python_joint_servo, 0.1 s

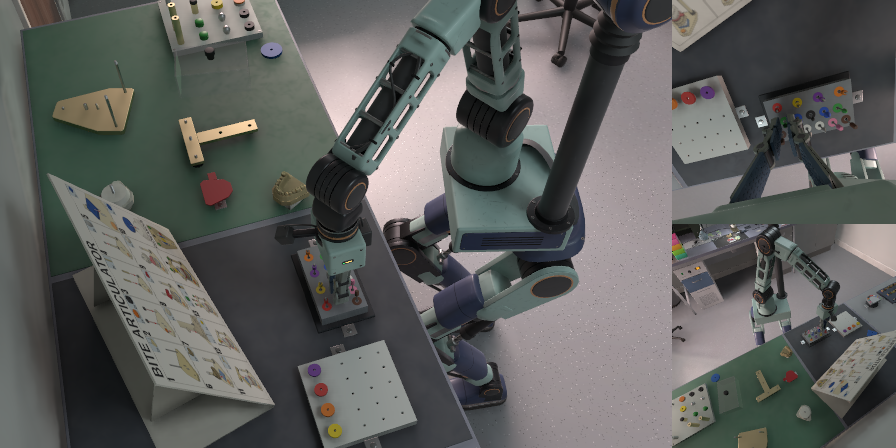R joints -45 14 2 109 -1 57 30, 326 319 64, 0 0 -100, 30 -95 0, 12. Torso joints 238. Base. Camera 325 976 1138, 0 -60 -80, -100 1 -1
arm.servo_j([-0.789, 0.245, 0.040, 1.896, -0.014, 0.996, 0.530])
arm.gripper.move(0.012)
torso.move(0.238)
base.move(0.000, 0.000, 0.000)

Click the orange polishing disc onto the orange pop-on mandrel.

arm.servo_j([-0.787, 0.225, 0.042, 1.873, -0.013, 1.038, 0.529])
